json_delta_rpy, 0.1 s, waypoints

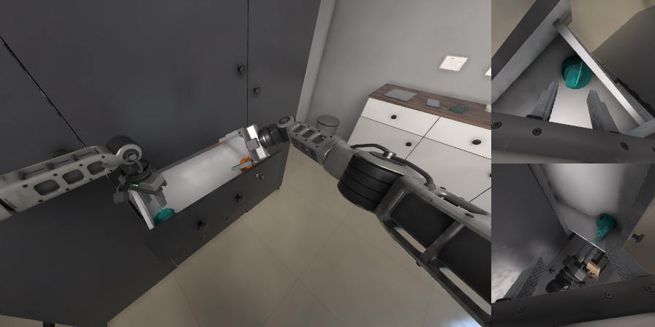R 574 108 256, -10 88 -46, -47 -45 -76, 94. L 425 333 159, 0 -1 -100, 14 99 -1, 46. Base. Head 6 42. Camera 123 8 624, 74 7 -67, 10 -100 0

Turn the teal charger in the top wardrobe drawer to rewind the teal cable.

{"right": {"position": {"x": -0.3, "y": -0.2, "z": 0.5}, "rotation": {"roll": -0.1, "pitch": -0.4, "yaw": 0.1}}, "left": {"position": {"x": 4.4, "y": 2.3, "z": -72.2}, "rotation": {"roll": -1.9, "pitch": 1.0, "yaw": -7.4}}, "head": {"pan": -0.1, "tilt": 0.0}}
